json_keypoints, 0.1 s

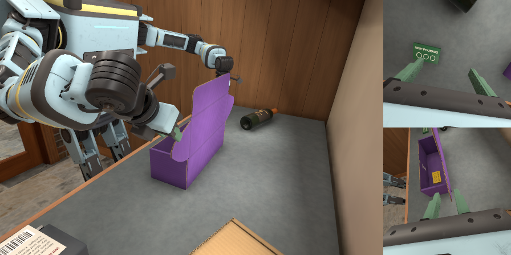R 557 -289 229, 0 72 -70, 100 -1 -2, 32. L 447 368 99, 1 0 -100, 1 -100 0, 104. Base. Camera 805 -673 450, -41 82 -41, 89 46 3
{"right": {"points": [557.4, -375.3, 312.5, 530.8, -289.0, 229.4, 582.8, -289.4, 228.6]}, "left": {"points": [445.7, 367.5, 219.2, 447.4, 305.5, 99.1, 446.1, 430.0, 99.2]}, "base": [0.0, 0.0, 0.000]}

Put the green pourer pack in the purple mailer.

{"right": {"points": [557.3, -375.3, 312.6, 531.0, -288.9, 229.4, 582.9, -289.4, 228.7]}, "left": {"points": [437.3, 420.6, 206.9, 439.1, 358.8, 86.7, 437.7, 483.3, 87.2]}, "base": [0.0, -0.1, 0.000]}
